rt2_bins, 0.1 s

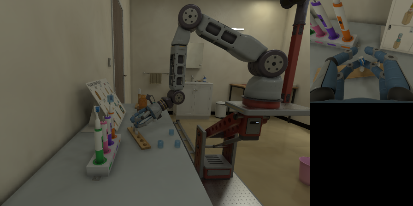R 220 -627 76, 22 -84 -50, -97 -25 0, 14, tips 19 -15 147, 18 15 146, -18 9 144, -18 -9 144. Camera 1013 -575 347, -98 6 -21, 5 100 2

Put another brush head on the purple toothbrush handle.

0 128 128 128 128 128 128 226 128 128 128 128 128 128 128 127 128 128 129 128
